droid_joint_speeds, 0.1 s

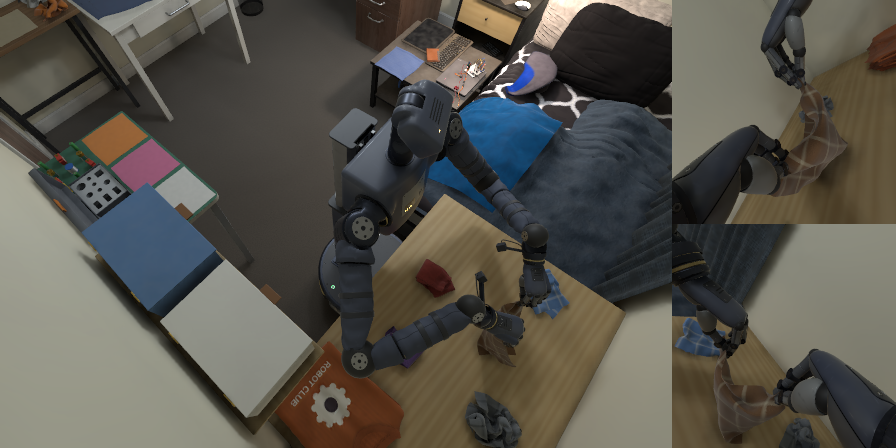R joints 66 52 -68 120 43 -61 47, 556 -137 220, 23 10 -97, 89 38 24, 0, tips 14 43 125, 22 49 125, 6 50 127, -13 47 122, -27 49 109. L joints 36 20 -36 102 46 -62 -7, 571 6 150, 20 -24 -95, -61 73 -31, 0, tips 15 -55 118, 22 -58 126, 3 -51 124, -12 -48 121, -28 -51 109. Torso joints 720. Base. Camera 301 -566 1310, -29 33 -90, 79 62 -3

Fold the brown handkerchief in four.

[0.07, -0.17, 0.03, 0.05, -0.11, -0.17, 0.12, 1.00, 0.000, 0.000, 0.000, 0.000, 0.000, 0.000, 0.000, 0.000, 0.000, 0.000, 0.000, 0.000, 0.000, 0.000, 0.000, -0.04, 0.17, 0.20, 0.47, -0.30, -0.34, 0.56, 1.00, 0.000, 0.000, 0.000, 0.000, 0.000, 0.000, 0.000, 0.000, 0.000, 0.000, 0.000, 0.000, 0.000, 0.000, 0.000, 0.000, 0.000, 0.000, 0.00]
